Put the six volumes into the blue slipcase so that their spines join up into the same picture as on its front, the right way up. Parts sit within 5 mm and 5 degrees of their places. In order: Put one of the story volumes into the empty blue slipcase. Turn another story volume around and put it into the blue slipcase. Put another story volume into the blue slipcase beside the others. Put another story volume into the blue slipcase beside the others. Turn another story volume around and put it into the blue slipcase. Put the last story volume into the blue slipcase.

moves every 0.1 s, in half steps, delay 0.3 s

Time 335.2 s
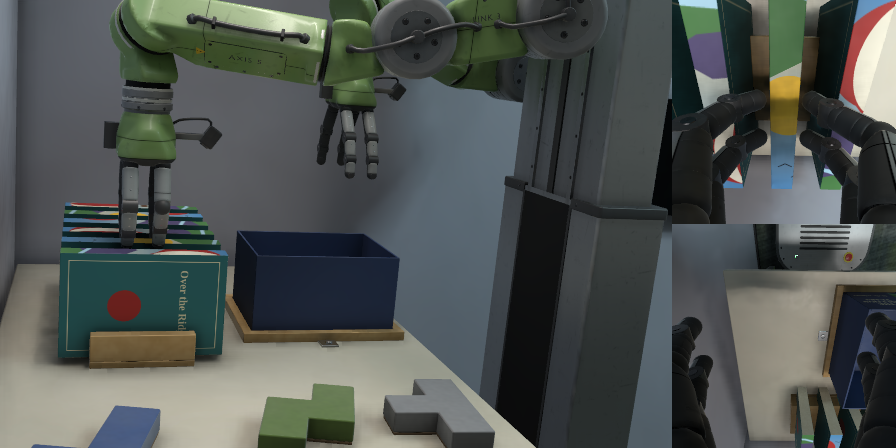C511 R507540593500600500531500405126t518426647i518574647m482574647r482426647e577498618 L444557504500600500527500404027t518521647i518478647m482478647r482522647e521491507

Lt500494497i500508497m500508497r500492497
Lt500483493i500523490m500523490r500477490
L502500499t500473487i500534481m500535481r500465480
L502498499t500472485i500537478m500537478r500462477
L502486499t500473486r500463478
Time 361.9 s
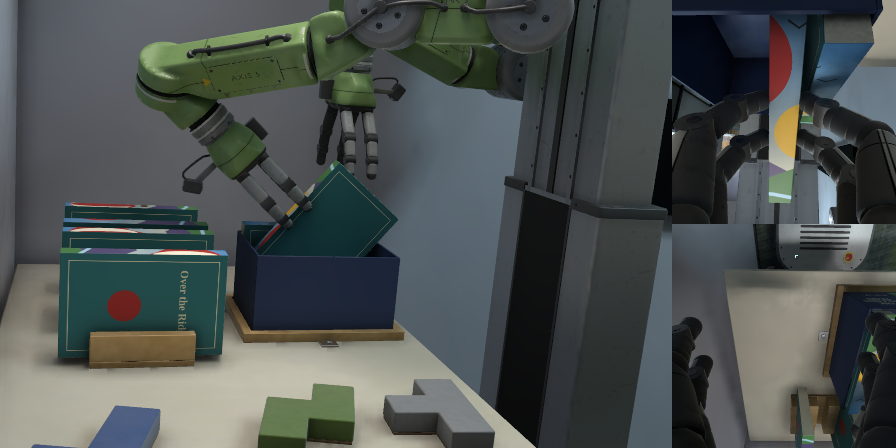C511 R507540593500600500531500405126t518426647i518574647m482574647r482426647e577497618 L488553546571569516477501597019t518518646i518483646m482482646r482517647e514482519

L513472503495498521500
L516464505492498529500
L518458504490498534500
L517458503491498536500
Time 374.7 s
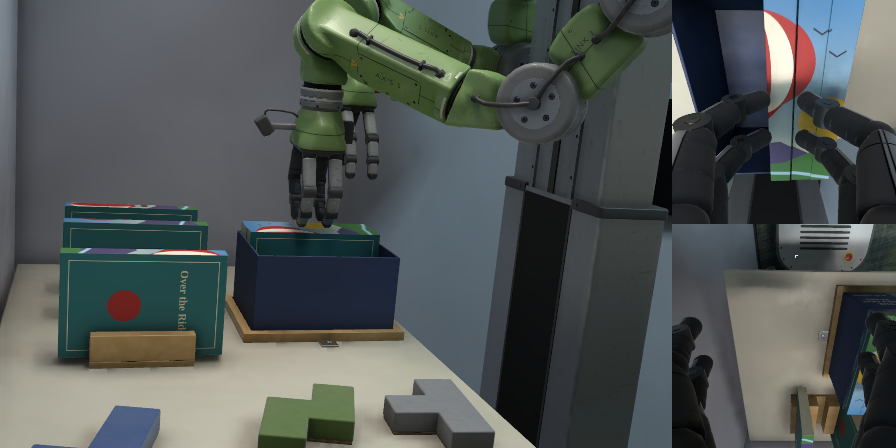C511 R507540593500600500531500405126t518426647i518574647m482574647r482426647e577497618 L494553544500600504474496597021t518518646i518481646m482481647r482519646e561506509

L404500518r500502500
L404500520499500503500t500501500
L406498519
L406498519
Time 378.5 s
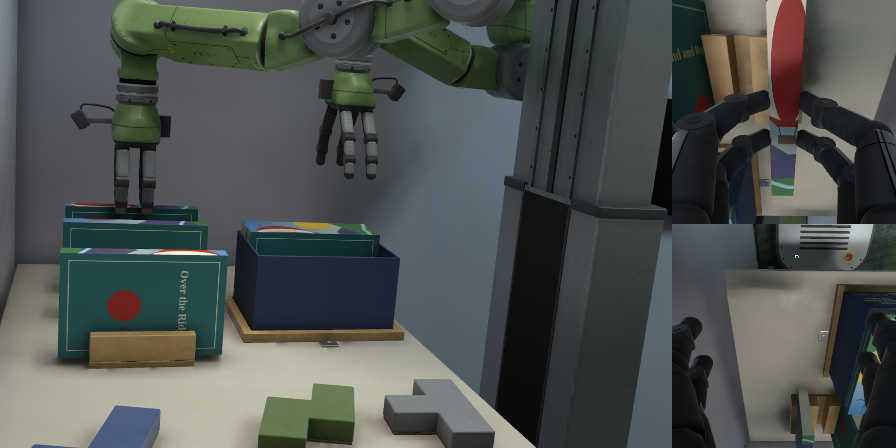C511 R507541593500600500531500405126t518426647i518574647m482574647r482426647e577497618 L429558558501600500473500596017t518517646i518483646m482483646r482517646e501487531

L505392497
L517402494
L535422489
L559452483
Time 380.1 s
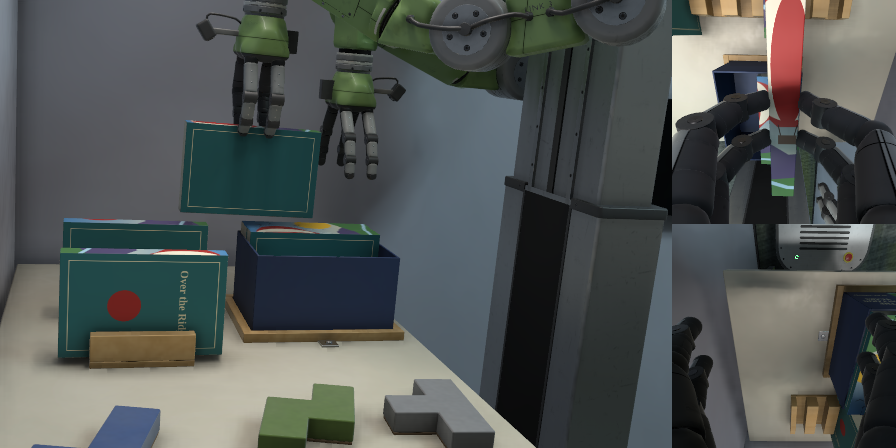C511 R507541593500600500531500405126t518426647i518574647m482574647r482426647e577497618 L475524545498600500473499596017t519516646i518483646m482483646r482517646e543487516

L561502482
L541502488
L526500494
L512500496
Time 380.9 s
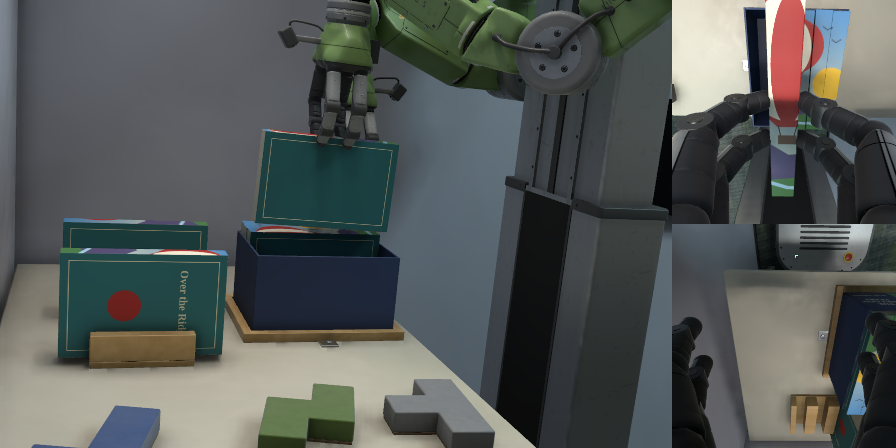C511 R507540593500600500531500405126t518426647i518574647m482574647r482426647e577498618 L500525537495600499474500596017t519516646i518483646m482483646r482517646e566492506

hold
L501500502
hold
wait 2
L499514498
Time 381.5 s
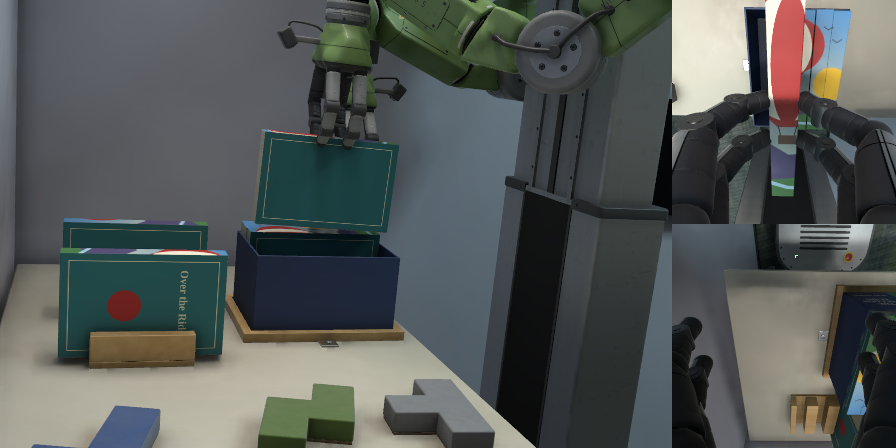C511 R507540593500600500531500405126t518426647i518574647m482574647r482426647e577498618 L500525537496600499474500596017t519516646i518483646m482483646r482517646e566491506

L499530498501502502500
L504536500
L510534502e512518494
L504540500501500497500
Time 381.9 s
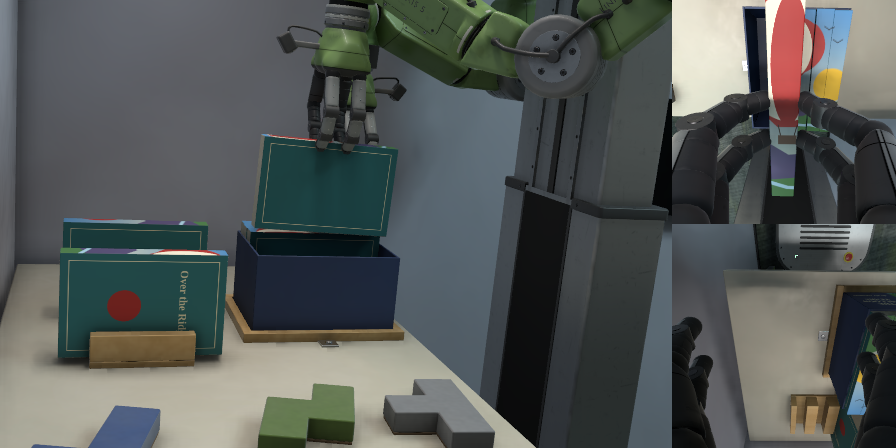C511 R507540593500600500531500405126t518426647i518574647m482574647r482426647e577498618 L500527537496600499474500597017t519516646i518483646m482483646r482517646e566493506

L496548497503500496500
L493562495506500495500
L491572496508500494500
L496568500
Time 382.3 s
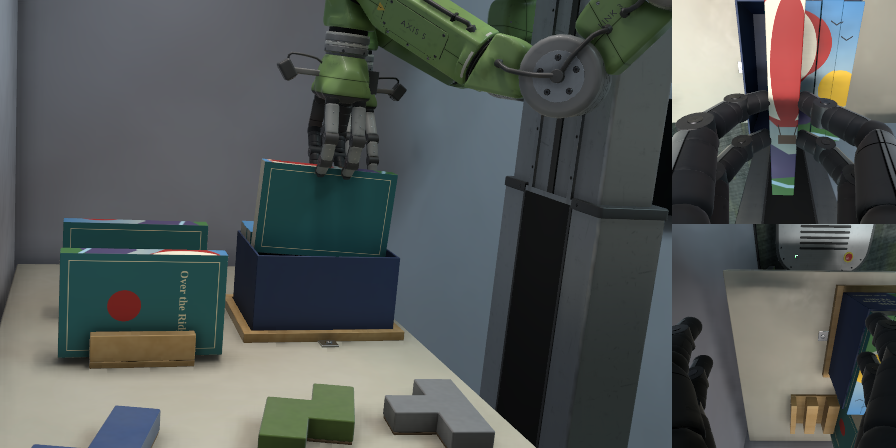C511 R507540593500600500531500405126t518426647i518574647m482574647r482426647e577498618 L500536537496600499475500597017t519516646i518483646m482483646r482517646e568498505

L499554503504500500500
L500536504i500538477r500465480
L500520504
L501510502
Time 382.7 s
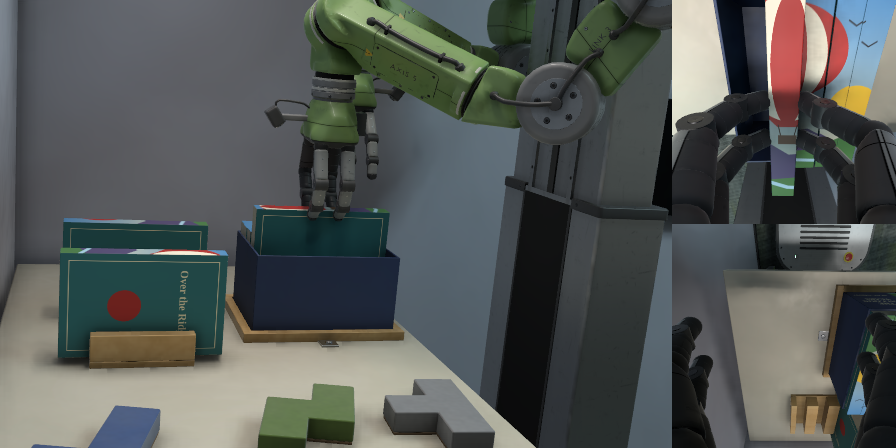C511 R507540593500600500531500405126t518426647i518574647m482574647r482426647e577498618 L499551537500600503475497597017t519516646i518483646m482483646r482517646e568506506

hold
hold
hold
L500498500
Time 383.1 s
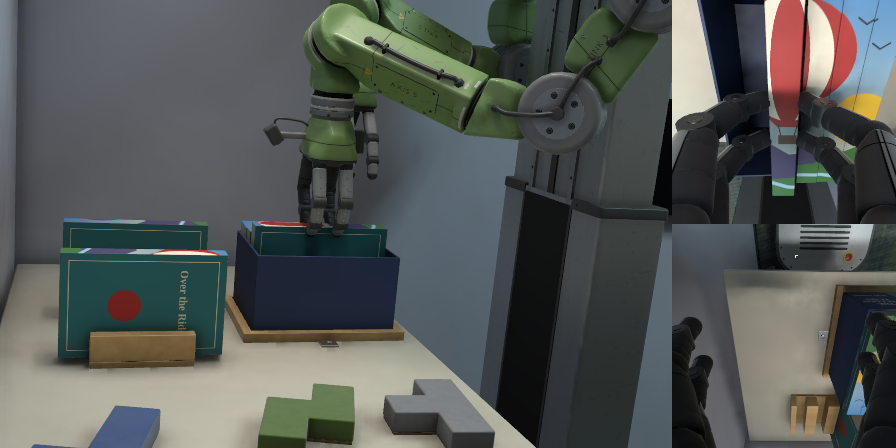C511 R507540593500600500531500405126t518426647i518574647m482574647r482426647e577498618 L499556538499600504475496597017t519516646i518483646m482484646r482517646e568509505

L500500500t500479490i500530485m500530485r500472487
L500498500t500493497i500511496m500511496r500490496
L500494500t500501500i500499500m500499500r500501500
L497488499500500500500t500501500
L493484495t500501500i500499500m500499500r500501500
L481482480497500499500t500502500i500498500m500498500r500501500
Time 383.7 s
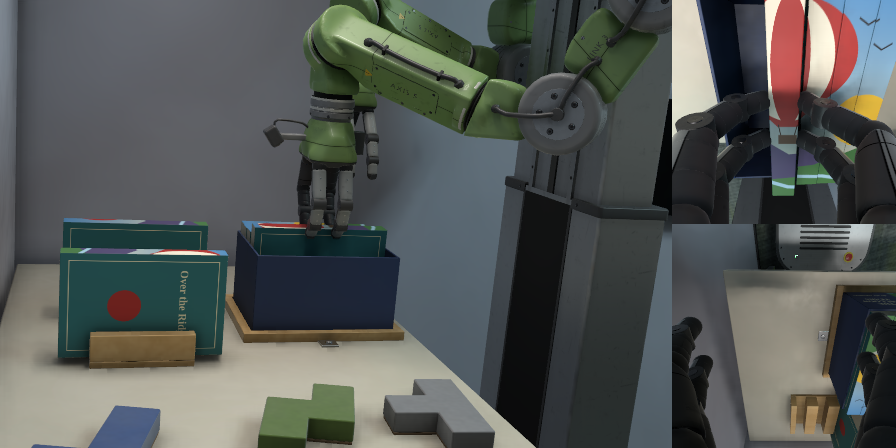C511 R507540593500600500531500405126t518426647i518574647m482574647r482426647e577498618 L499556538499600504474496597018t519517646i518483646m482483646r482518646e568509505

L467482465495498498500t500507500i500493500m500492500r500507500
L448488450495498498500t500507500i500493500
L436496441
L431500434497500499500r500503500
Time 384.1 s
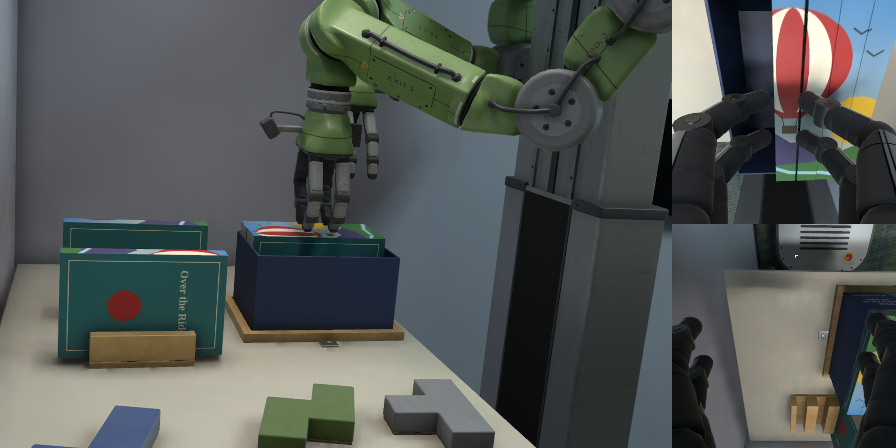C511 R507540593500600500531500405126t518426647i518574647m482574647r482426647e577498618 L496553536499600504474496597022t519519646i518481646m482481646r482519646e567508506

L430500433
L429500431
L429500431
L430500433
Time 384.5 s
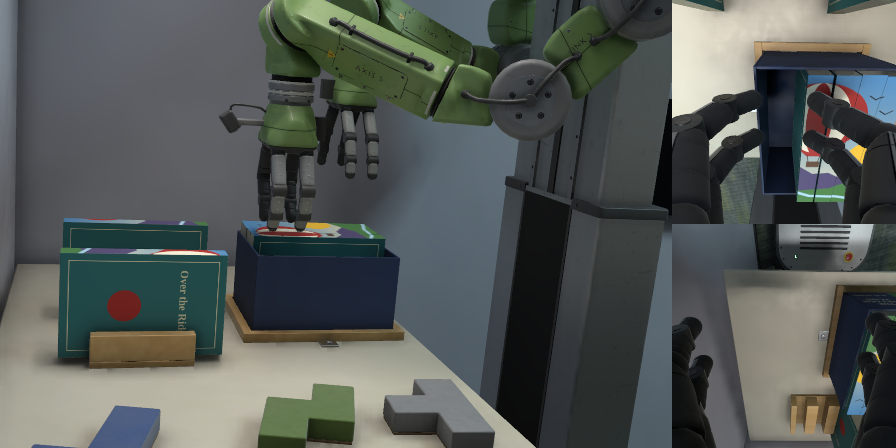C511 R507540593500600500531500405126t518426647i518574647m482574647r482426647e577498618 L484551524501600501473499596036t519526646i518474646m482474646r482526646e557505509

L430500433
L430500433496500502500
L431500434
L440504443
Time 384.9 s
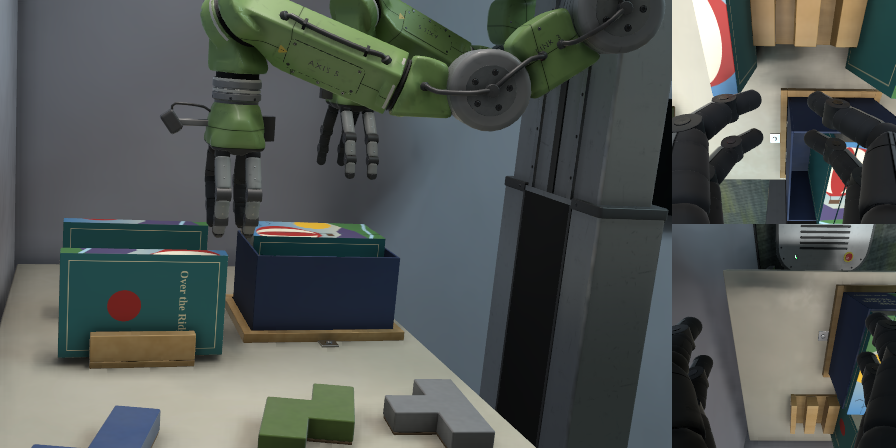C511 R507540593500600500531500405126t518426647i518574647m482574647r482426647e577498618 L468552509501600501474499596036t519526646i518474646m482474646r482526646e543504508

L452506455
L468506469
L482504482
L494500492
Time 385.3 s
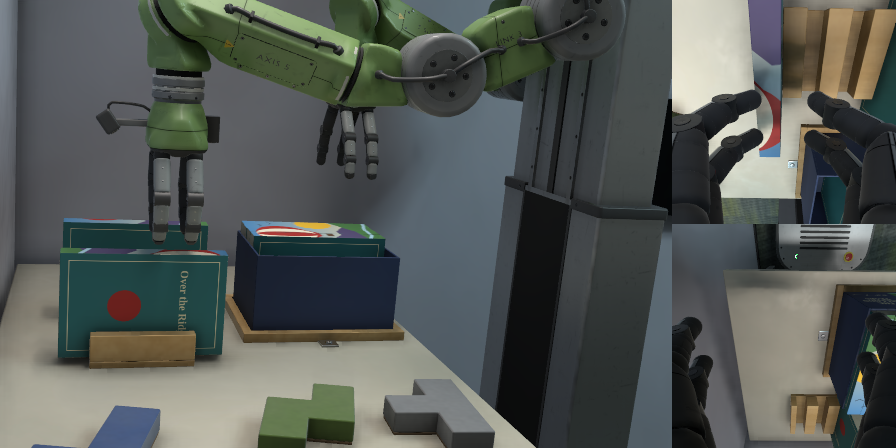C511 R507540593500600500531500405126t518426647i518574647m482574647r482426647e577498618 L453552495501600500473500596036t519526646i518474646m482474646r482526646e528500504

hold
hold
L501500502
L501502502t500498500i500502500m500502500r500498500
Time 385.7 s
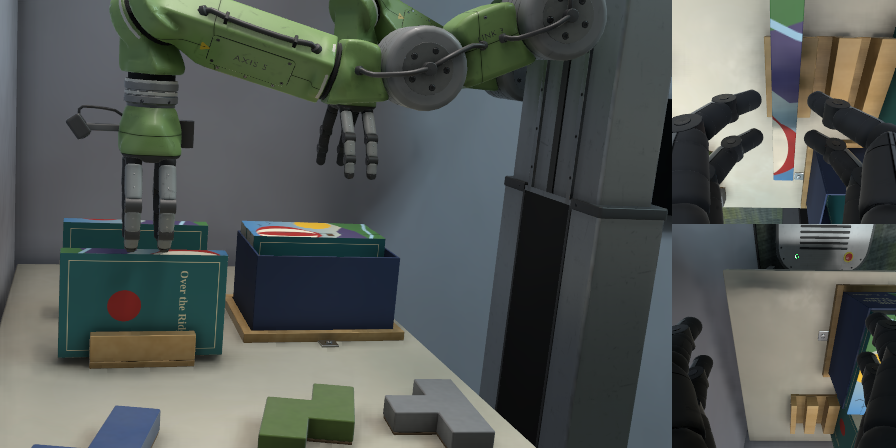C511 R507540593500600500531500405126t518426647i518574647m482574647r482426647e577498618 L448553490501600500473500596036t519526646i518474646m482474646r482526646e523499502

L501510502t500496500i500505500m500505500r500496500
L501518502t500496500r500496500
L501520502t500496500i500505500m500505500r500496500
L503516501t500496500i500505500m500505500r500496500
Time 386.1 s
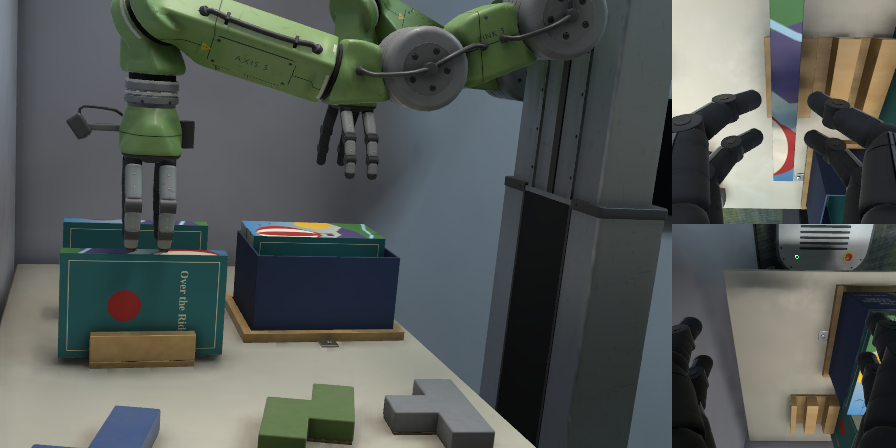C511 R507540593500600500531500405126t518426647i518574647m482574647r482426647e577498618 L448554490501600500474500596035t519526646i518474646m482474646r482526646e523499502

L503510501t500496500i500505500m500505500r500496500
Lt500496500i500505500m500505500r500496500
Lt500501500i500499500m500499500r500496500
Lt500495498i500508497m500508497r500493498
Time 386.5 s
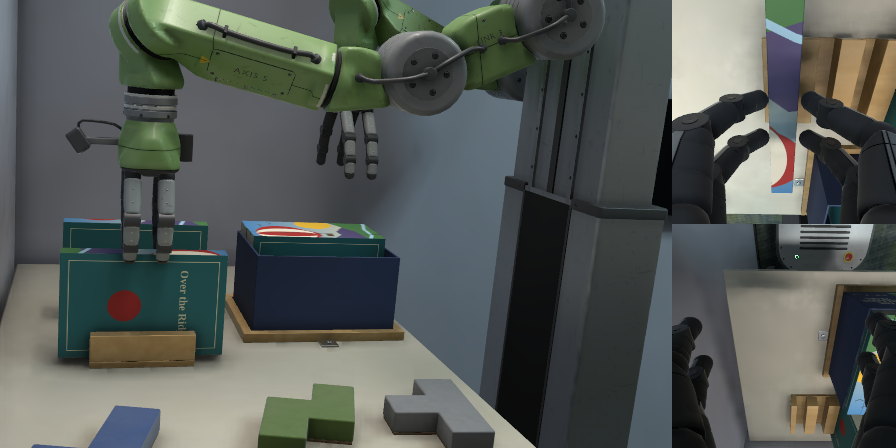C511 R507540593500600500531500405126t518426647i518574647m482574647r482426647e577498618 L448558491501600500474501596024t519520646i518480646m482480646r482521646e523501502

Lt500484494i500523490m500523490r500479491
Lt500475489i500536481m500536481r500466482
Lt500473486i500538478m500538478r500463478
hold
Lr500464479
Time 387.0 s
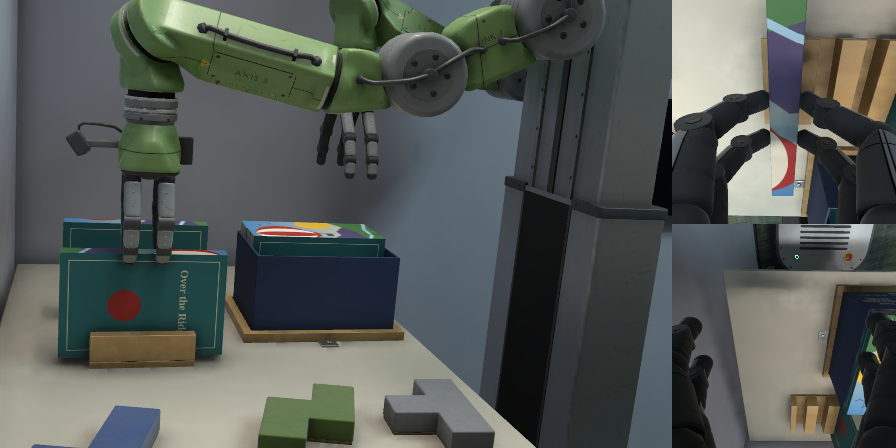C511 R507540593500600500531500405126t518426647i518574647m482574647r482426647e577498618 L448558491501600500474501596018t519517646i518483646m482483646r482518646e523501502

L503496501
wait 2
L503484501
L503466501
L502436499
L500410500
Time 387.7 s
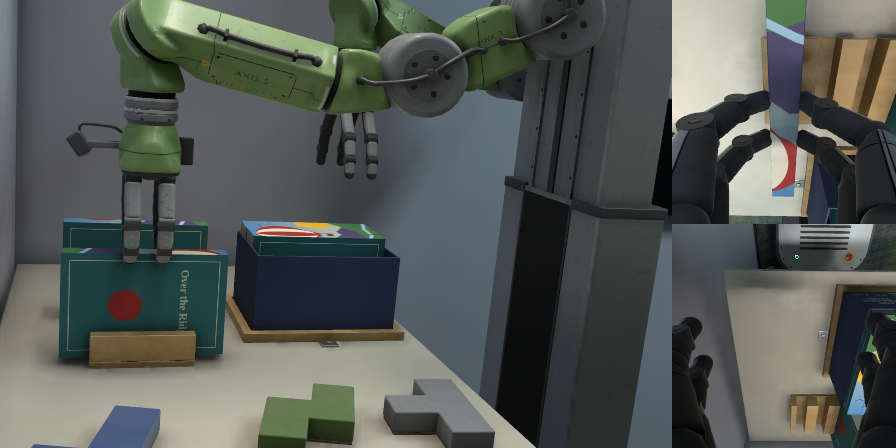C511 R507540593500600500531500405126t518426647i518574647m482574647r482426647e577498618 L448558491501600500474500596017t519517646i518483646m482484646r482517646e524501502

L501396502
L504392503502498499500
L513404509502492499500
Re500502500 L524422517500480500500e514446506
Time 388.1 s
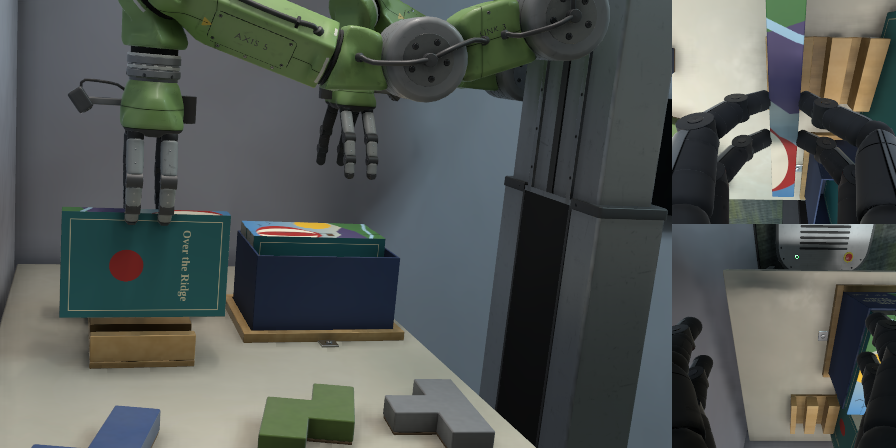C511 R507540593500600500531500405126t518426647i518574647m482574647r482426647e577498618 L448544491500600500474500596017t519517646i518483646m482484646r482517646e523497502

L539454527499458498500
L550478537499436498500
Re500504500 L559494544499416498500e551504517
L562496547500402500500e556510517
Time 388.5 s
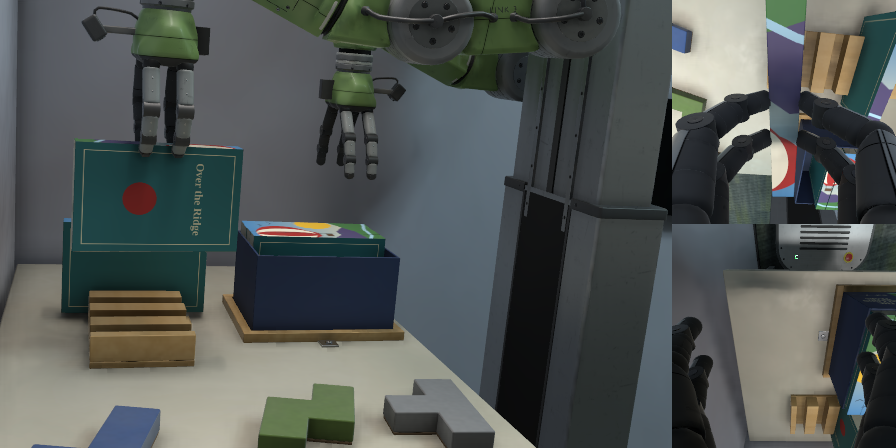C511 R507540593500600500531500405126t518426647i518574647m482574647r482426647e577498618 L451525493500600500463500593017t519517646i518483646m482484646r482517646e524486503

Re501496502 L563498549502396499500e553520516
L562498547502394499500e552518514
L562498547501394497500e556504512
L564498546501396497500e558498508
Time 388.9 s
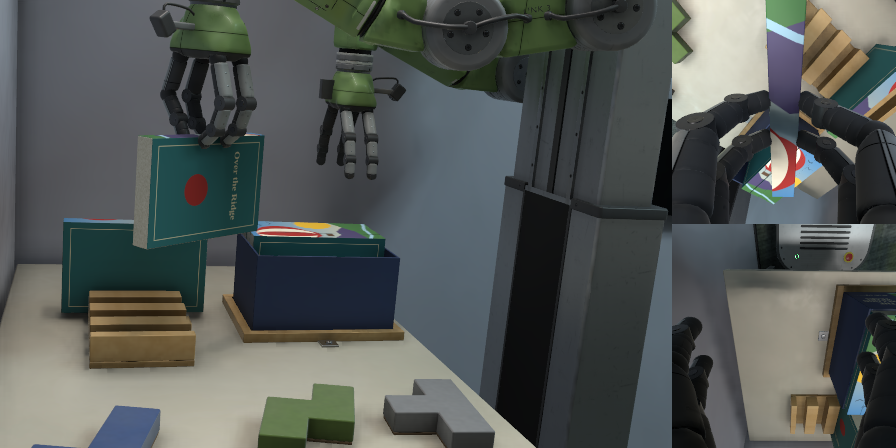C511 R507541593500600500531500405126t518426647i518574647m482574647r482426647e577498618 L464524502500600500414500552017t519517646i518483646m482484646r482517646e535487506

L562498547500396500500e559500506
L563498549501394502500e560504503
L563498549501394502500e558504499
L562498547501396502500e556504496
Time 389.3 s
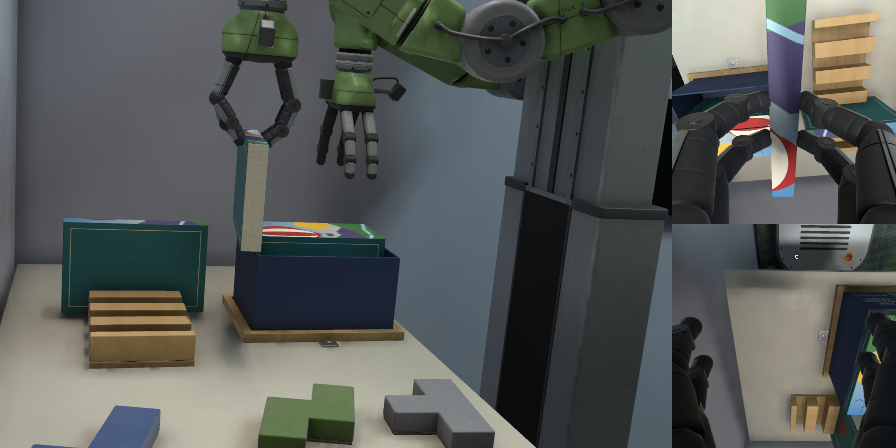C511 R507540593500600500531500405126t518426647i518574647m482574647r482426647e577497618 L477524512499600500403499476017t519517646i518483646m482484646r482517646e547489509

L561500545502396504500e554506491
L560502543502398504500e547506487
L550504537504402503500e538502487
L541504531504414503500e528502488
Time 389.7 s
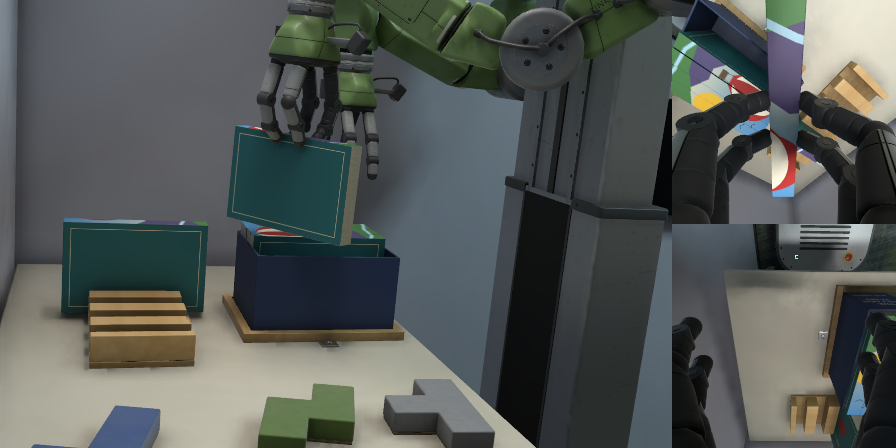C511 R507540593500600500531500405126t518426647i518574647m482574647r482426647e577497618 L490524523497600499448497415017t519517646i518483646m482484646r482517646e560491509

L529502521503436501500e516502492
L517502511503462501500e509500495
L507500505502482499500
hold
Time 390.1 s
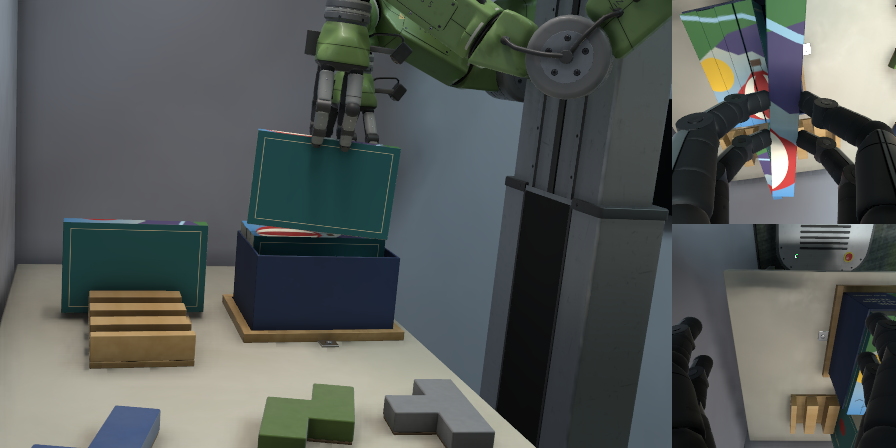C511 R507540593500600500531500405126t518426647i518574647m482574647r482426647e577498618 L500525530495600497513498401017t519517646i518483646m482484646r482517646e568492506

hold
hold
hold
L500498500
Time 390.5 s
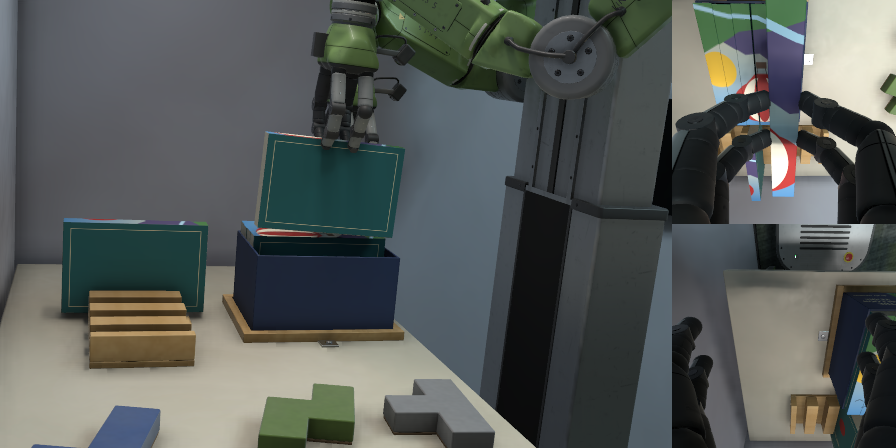C511 R507540593500600500531500405126t518426647i518574647m482574647r482426647e577498618 L501525531495600497526499403017t519517646i518483646m482484646r482517646e569492505

L498500501
hold
L500498500
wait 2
L500512500
L502528499
Re500498500 L506534499e509524495
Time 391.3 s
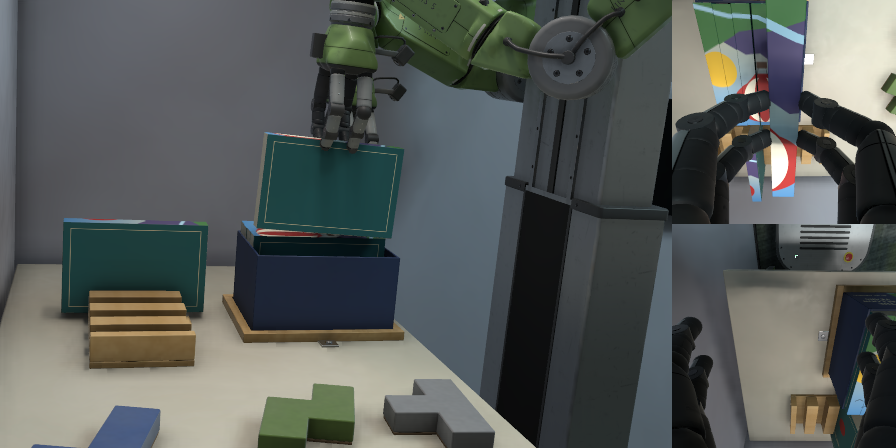C511 R507540593500600500531500405126t518426647i518574647m482574647r482426647e577498618 L501525531495600498525499403017t519517646i518483646m482484646r482517646e569493505

Re500496500 L510534502e512522494
Re500496500 L504540500504500498500e508526498
Re500496500 L496548497507500496500e501530502
L491562496506500495500
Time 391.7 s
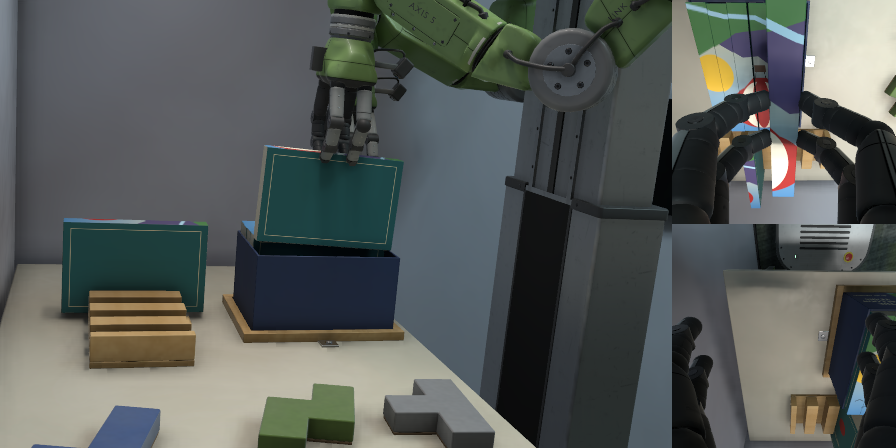C511 R507540593500600500531500405126t518426647i518574647m482574647r482426647e577498618 L502530531495600498525499403017t519517646i518483646m482484646r482517646e570497505

L489570497506500495500
L494566501505500497500
L498554505504500500500
L500536504
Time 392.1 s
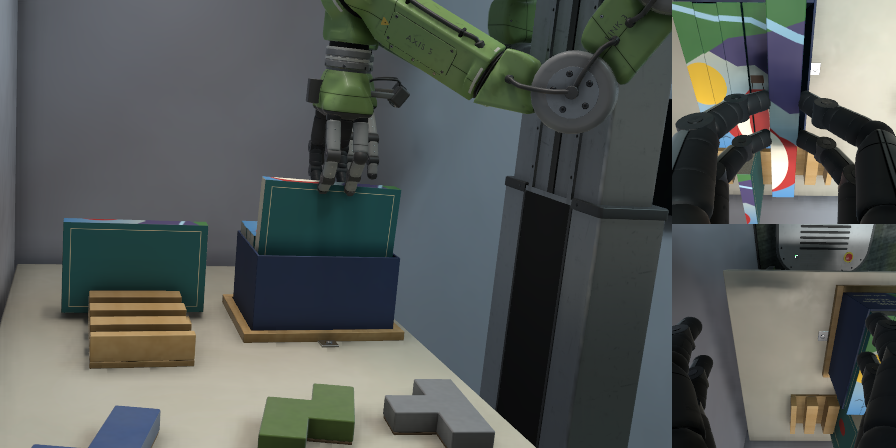C511 R507540593500600500531500405126t518426647i518574647m482574647r482426647e577497618 L501542531498600501525501403017t519517646i518483646m482484646r482517646e571503505

L500520504
L500508504
L501504502
hold
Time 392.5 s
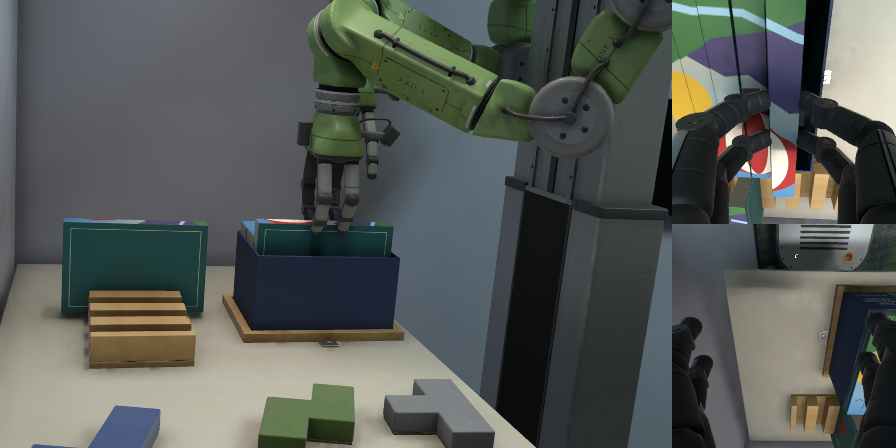C511 R507540593500600500531500405126t518426647i518574647m482574647r482426647e577497618 L500554532499600504525504403017t519517646i518483646m482484646r482517646e571510505

hold
hold
Lt500486494i500520491m500520491r500480492
L500496500t500500501i500501500m500501500r500499500
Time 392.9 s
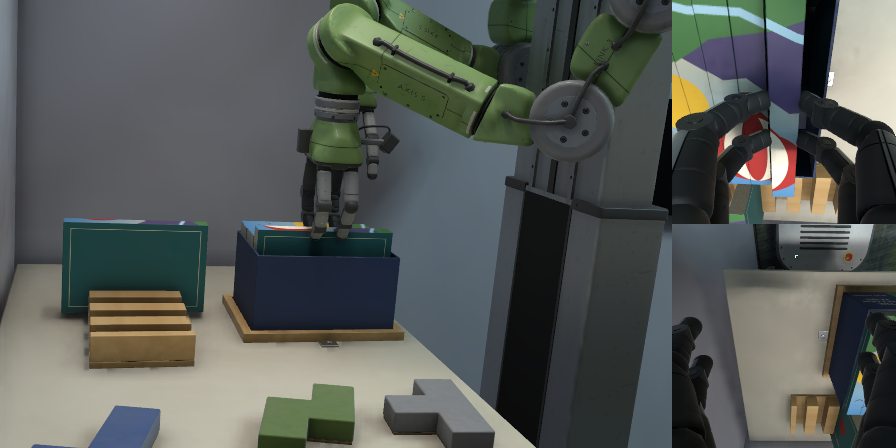C511 R507540593500600500531500405126t518426647i518574647m482574647r482426647e577497618 L500556532499600504525504403017t519517646i518483646m482484646r482517646e571511505

L497490499t500501500i500499500m500499500r500501500
L488484499t500501500i500499500m500499500r500501500
L469480500497498499500t500501499i500499499m500499499r500501499
L448482500495498498500t500506500i500494500m500494500r500505500
L423488499t500507500i500493500m500492500r500507500
L404494497497498499500r500506501
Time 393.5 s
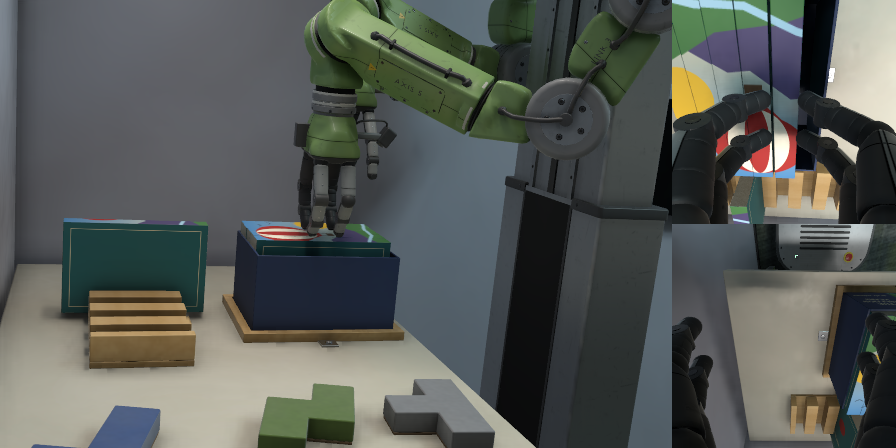C511 R507540593500600500531500405126t518426647i518574647m482574647r482426647e577497618 L498553532499600504526504403021t519518646i518481646m482482646r482519646e570510505

L395498497497498499500t500503500i500497500
L393500496
L393500496498500501500
L394498498
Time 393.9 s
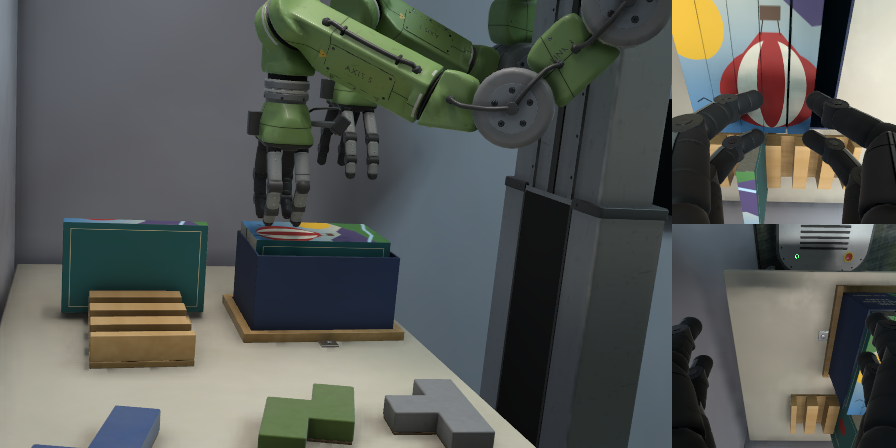C511 R507540593500600500531500405126t518426647i518574647m482574647r482426647e577497618 L481551532501600501527501404034t519525646i518475646m482475646r482525646e554509510

L395500497
L400500497
L411504498
L428506499
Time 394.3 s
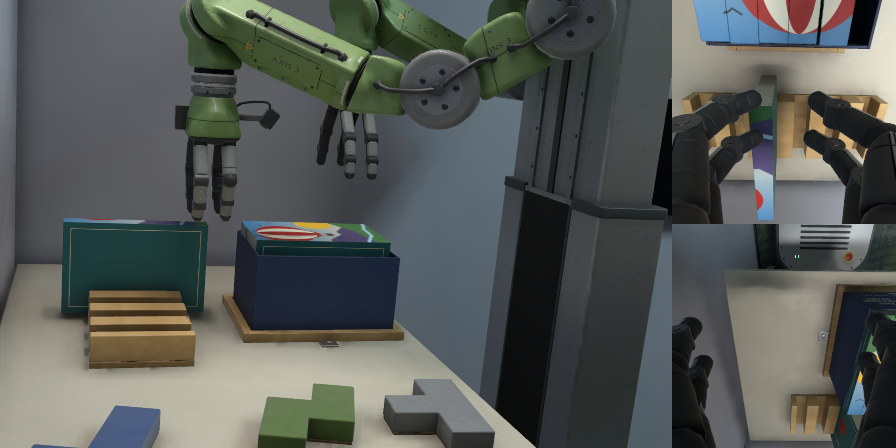C511 R507540593500600500531500405126t518426647i518574647m482574647r482426647e577497618 L457551531502600500527499404036t519526646i518474646m482474646r482526647e532505515

L450506499
L472504498
L491504500
hold
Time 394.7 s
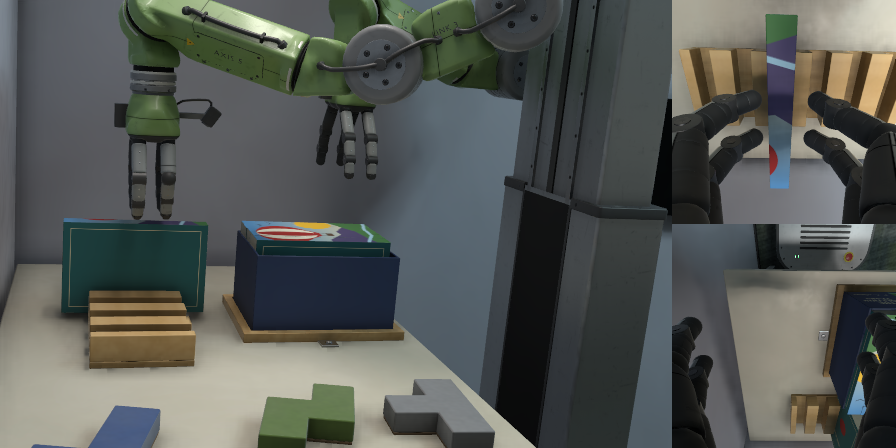C511 R507540593500600500531500405126t518426647i518574647m482574647r482426647e577497618 L439552531502600500527499404036t519526646i518474646m482474646r482526647e515499517

hold
L502498499
hold
hold
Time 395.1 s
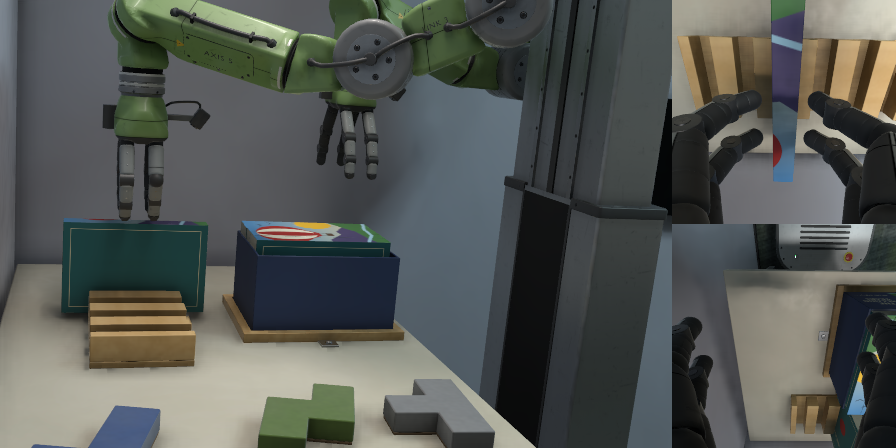C511 R507540593500600500531500405126t518426647i518574647m482574647r482426647e577497618 L437553531501600500527499404036t519526646i518474646m482474646r482526647e511498517

L502510499t500496500i500504500m500504500r500495500
L502520499
L504520498t500496500i500504500m500504500r500495500
L504516498t500496500i500504500m500504500r500495500
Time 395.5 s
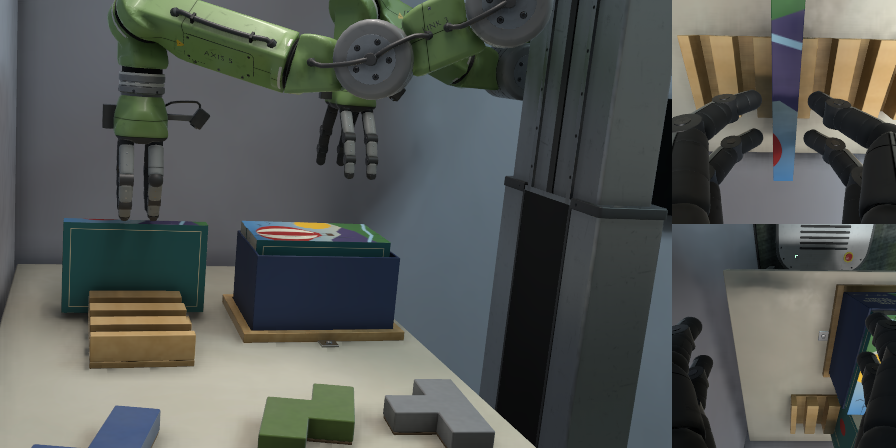C511 R507540593500600500531500405126t518426647i518574647m482574647r482426647e577497618 L436553531501600500527500404036t519526646i518474646m482474646r482526647e511498517

L502510499i500504500m500504500r500495500
L502504499t500496500i500504500m500504500r500495500
Lt500496501i500504501m500504501r500501500
Lt500499500i500499500m500499500
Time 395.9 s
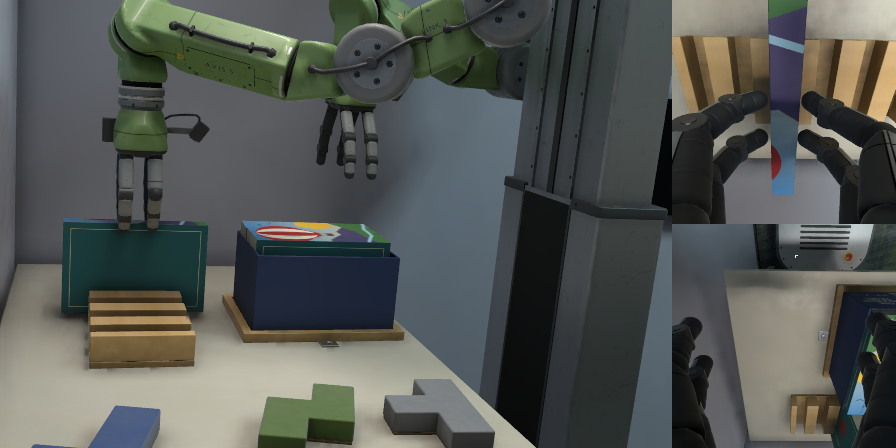C511 R507540593500600500531500405126t518426647i518574647m482574647r482426647e577497618 L436558531501600500527500404025t519520646i518479646m482479646r482520647e512499517

Lt500491497i500514495m500514495r500483494
Lt500481491i500529486m500528486r500469485
Lt500474486i500538478m500538478r500461477
Lr500462478
Lm500536479
